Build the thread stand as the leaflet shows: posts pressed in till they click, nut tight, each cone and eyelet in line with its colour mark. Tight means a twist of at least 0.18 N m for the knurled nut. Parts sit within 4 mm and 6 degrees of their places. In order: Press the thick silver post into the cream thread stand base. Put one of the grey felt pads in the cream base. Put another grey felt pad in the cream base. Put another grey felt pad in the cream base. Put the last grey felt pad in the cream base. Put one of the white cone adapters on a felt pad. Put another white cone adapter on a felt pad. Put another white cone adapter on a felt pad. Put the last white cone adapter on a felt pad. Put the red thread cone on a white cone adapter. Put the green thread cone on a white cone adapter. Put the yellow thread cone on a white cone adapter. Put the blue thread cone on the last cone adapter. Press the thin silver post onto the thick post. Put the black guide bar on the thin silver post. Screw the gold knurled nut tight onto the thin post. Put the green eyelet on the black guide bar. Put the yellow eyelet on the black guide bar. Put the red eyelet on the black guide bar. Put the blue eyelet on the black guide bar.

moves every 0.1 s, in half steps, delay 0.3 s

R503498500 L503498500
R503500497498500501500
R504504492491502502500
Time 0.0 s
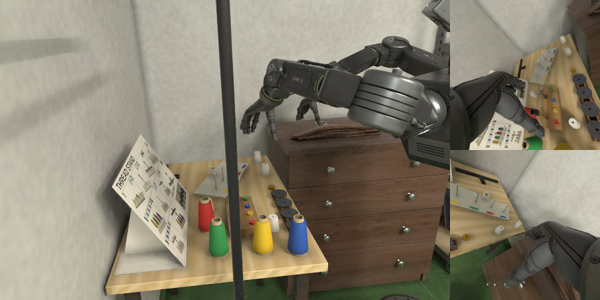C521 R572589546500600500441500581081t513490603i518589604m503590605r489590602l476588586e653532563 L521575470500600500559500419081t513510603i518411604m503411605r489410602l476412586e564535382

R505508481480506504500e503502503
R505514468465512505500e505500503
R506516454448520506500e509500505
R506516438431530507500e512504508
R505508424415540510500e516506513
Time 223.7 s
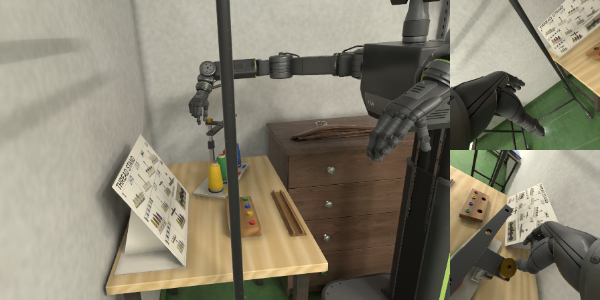C521 R472587562500600500456500410022t506516603i513565605m505536562r492534555l482533550e553542582 L570555379501600500599499514081t513510603i518411604m503410605r489410602l476412586e668515376

R531498490t504499500
R525500480t504505500
R515500475t503506500
R503500472t503508500
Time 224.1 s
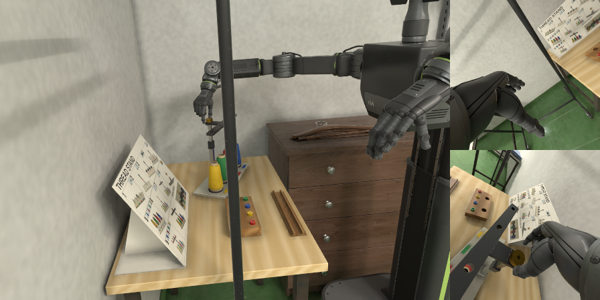C521 R477587563500600501456500410032t509506604i513565605m505536562r492534555l482533550e558542590 L570555379500600500599500514081t513510603i518411604m503410605r489410602l476412586e668515376

R491500474t502509500
R481500477t501510500
R475500485t499512500
R469500497t496512499
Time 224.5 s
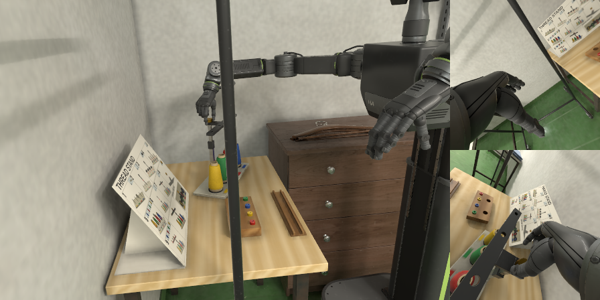C521 R478587559500600500456500410032t514506605i513565605m505536562r492534555l482533550e559542590 L570554379500600500599500514081t513510603i518411604m503410605r489410602l476412586e668515376

R473500504t493509499
Rt492503499
Rt494499500
Rt499495500
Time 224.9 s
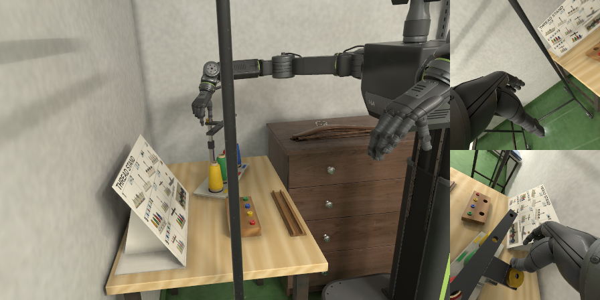C521 R473587557500600500456500410019t516520604i513565605m505536562r492534555l482533550e554542583 L570555379500600500599500514081t513510603i518411604m503411605r489410602l476412586e668515376

Rt500493501
R504498502t501492501
R501498502t502496501i500497500
R495500497t502501500
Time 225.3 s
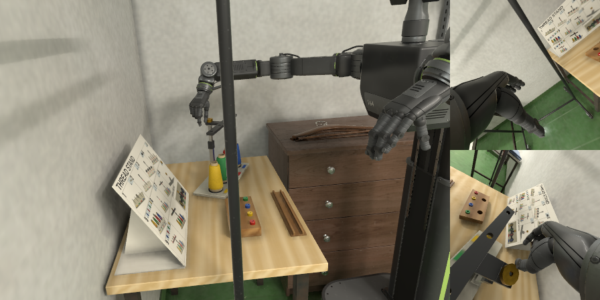C521 R472587557500600500456500410019t511520604i513565605m505536562r492534555l482533550e554542582 L570555379500600500599500514081t513510603i518411604m503410605r489410602l476412586e668515376

R489500493t502507499i500493499m500500499r500500498l501501498
R485500510t501511498i501489498m500500497l501500498
R485498533t500497500i499500500m500500501r500500501l501500500
R501498548r500500501l500500501
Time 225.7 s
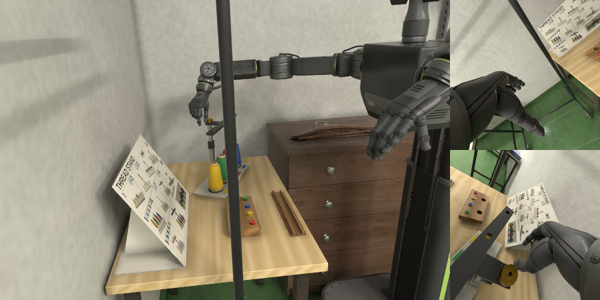C521 R471587557500600500456500410017t513520604i513562605m505536562r492534555l482533550e553542580 L570555379500600500599500514081t513510603i518411604m503410605r489410602l476412586e668515376

R522498552m500500502
R545498543e542498590
R558498527e557496601
R550500514
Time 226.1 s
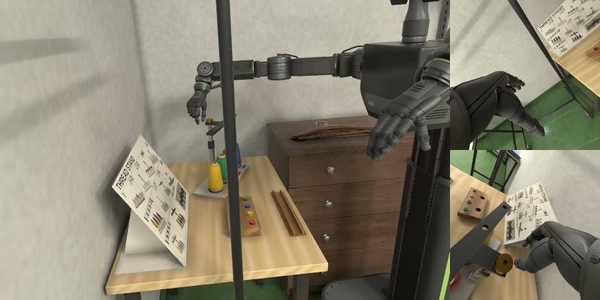C521 R470587563500600500456500410018t513518604i512561605m505536562r492534555l482533550e551542577 L570555379501600500599499514081t513510603i518411604m503411605r489410602l476412586e668515376

hold
R512500498
hold
hold
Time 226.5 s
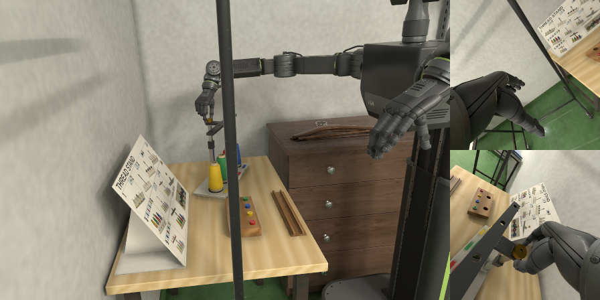C521 R478587567500600501456500410020t512517604i512562605m505536562r492534555l482533550e559542591 L571554379500600500599500514081t513510603i518411604m503410605r489410602l476412586e668516376

hold
R503496500t500504500i500495500
hold
R502496499t500504500i500495500
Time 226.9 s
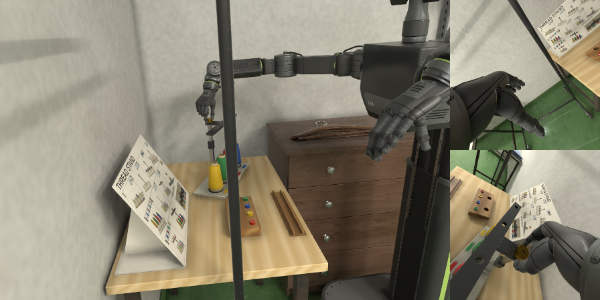C521 R478587566500600500456500410020t512517604i512562605m505536562r492534555l482533550e559542592 L570555379500600500599499514081t513510603i518411604m503410605r489410602l476412586e668516376

Rt500503500i500495500
Rt500503500i500495500
Rt500501500i500497499
Rt501508498i502492497m500501499r500500499l500500499
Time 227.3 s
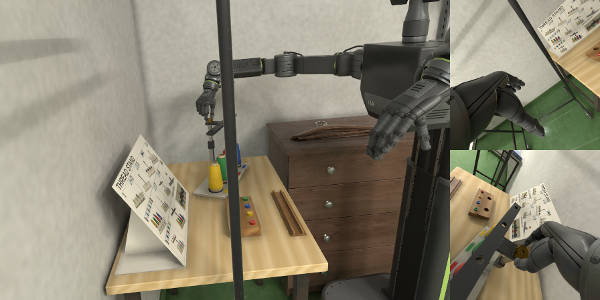C521 R478587566500600500456500410014t513520604i512557606m505536562r492534555l482533550e559542591 L570555379500600500599500514081t513510603i518411604m503411605r489410602l476412586e668516376

R503498500500506500500t501514496i502486495m500500497r500500497l500500498
R501498502500538500500t501516496i502484495l501500498
R503498500500574500500m500500497l501500498
R504498502500600500500t502515496m500500497r500500498l501500498
R504498502498610501500r500500498e545466546
R503498500498612504500i503484495m500500497r500500498l500500498
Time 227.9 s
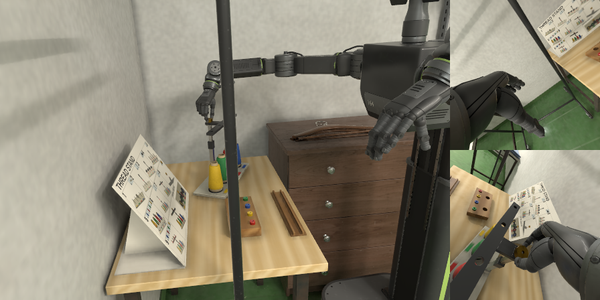C521 R478587566501600501446501416011t512522604i513555605m506536559r492534552l482533548e563541596 L570555379501600500599499514081t513510603i518411604m503411605r489410602l476412586e668516376

R503498497498614504500
R504498499500614503500m500500497r500500498l500500498
R503496500500608503500
R501496502500578503500
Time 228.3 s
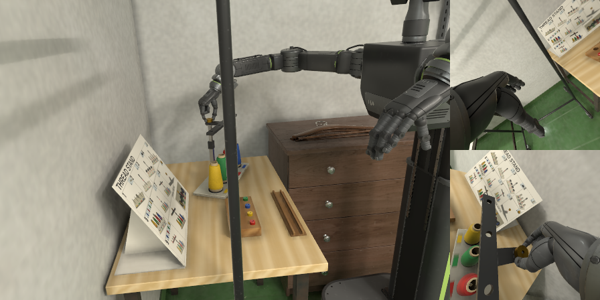C521 R478587566501600501406501465011t512522604i513555605m506536556r492534550l482533546e568535602 L570555379501600500599499514081t513510603i518411604m503410605r489410602l476412586e668515376

Rt505514496m500501499r500501499l500501499
R503496500501516502500
Rt507514496i501484495m500501499r500501499
hold
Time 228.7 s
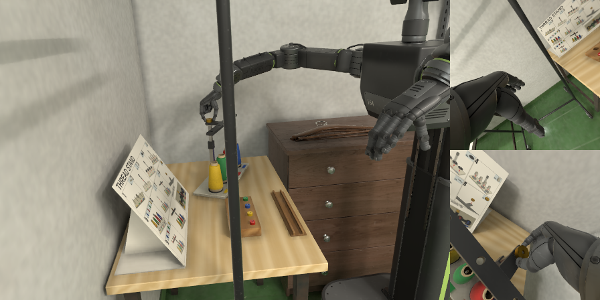C521 R478587566500600499402500522011t510523604i514555605m506537554r492534549l482533544e566534600 L570555379501600500599499514081t513510603i518411604m503410605r489410602l476412586e668515376

hold
R503498500502526499500t507520493i503479492r499501499l500501499
R503498500500552500500t507521493i503478492
R503498500500572500500i503478491e467488460
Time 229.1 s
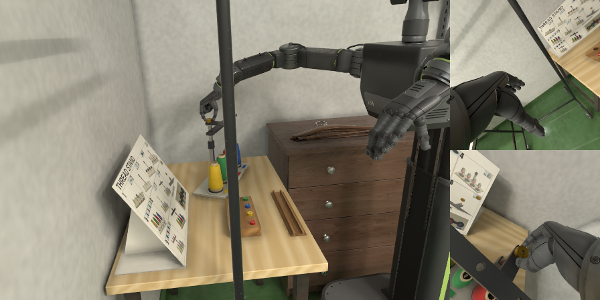C521 R478587566500600500403500523012t511522604i513556605m506538553r492535548l482534543e566534599 L570555379500600500599500514081t513510603i518411604m503410605r489410602l476412586e668515376

R503498500500574500500t507521493
R503496500500554500500
Rt509522492e484488477
hold
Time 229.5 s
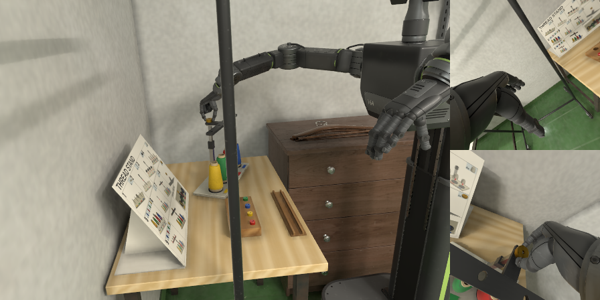C521 R477587566500600500413500550011t510523604i512555605m506538553r491536547l482535543e562532594 L570555379500600500599500514081t513510603i518411604m503410605r489410602l476412586e668515376

hold
hold
R506498501502502499500t511522492
hold
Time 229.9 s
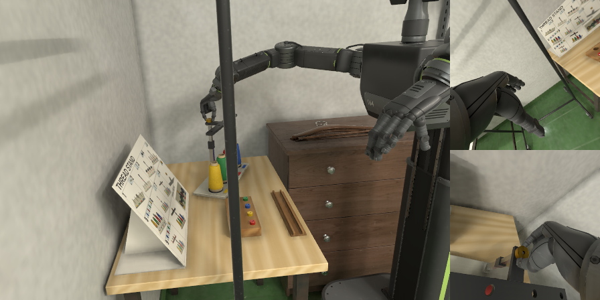C521 R477587566500600500423500564011t509523604i513555605m506538553r491536547l482535543e560531592 L570555379500600500599499514081t513510603i518411604m503411605r489410602l476412586e668515376

hold
Rt512522492i503478492
Rt507511497i501489497
Rt499500500i499500500
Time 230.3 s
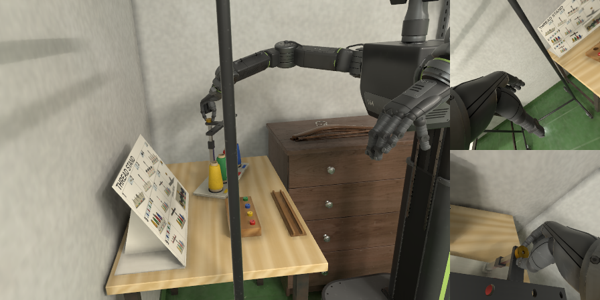C521 R478587566500600500423500564011t510523604i514555605m506538553r491536547l482535543e560531592 L570555379500600500599499514081t513510603i518411604m503410605r489410602l476412586e668515376

Rt499499500i499501500e499492496
Rt500498500i500501500
Rt501498500i500501500
Rt500497500i500501500
Rt501495500i499503499m500499504r500500502l500499503
Rt502496500i499504499m500500505r500499503
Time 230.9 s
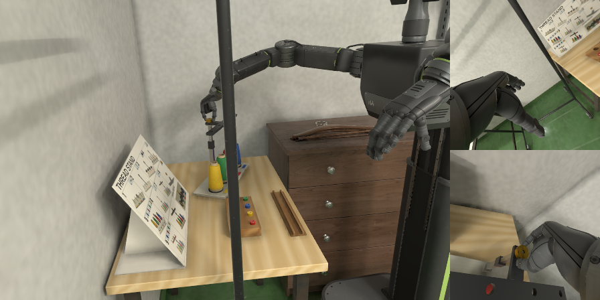C521 R478587566500600500424500564015t509521604i514559606m506538553r491536547l482535543e560530591 L570555379500600500599500514081t513510603i518411604m503411605r489410602l476412586e668515376

Rt503498500m500500506r500499506l501498505
Ri499501500m500500505l500500503
Rt502500501m500499504l500500502
Rm500499503r500500502l500500501
